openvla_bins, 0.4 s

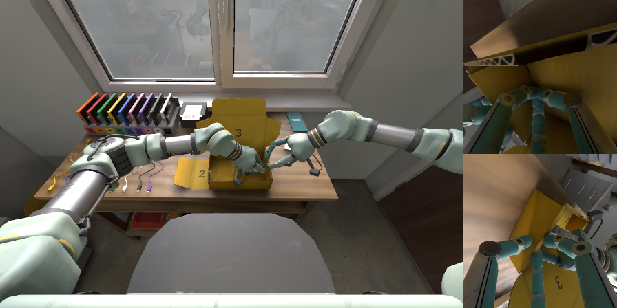R 137 28 589, -72 45 52, -69 -46 -55, 24, tips 0 -23 146, 16 5 145, -19 5 146. L 111 64 635, 65 45 62, -74 58 34, 0, tips 0 3 145, 5 -5 146, -5 -6 147. Base. Head 0 49. Camera 536, 0 -66 -75

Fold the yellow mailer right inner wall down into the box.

129 130 130 128 128 128 35 128 132 126 114 138 126 143 136 126 129 128 127 128 128 128 59 128 128 128 128 128 128 128 128 128 128 128 128 128 128
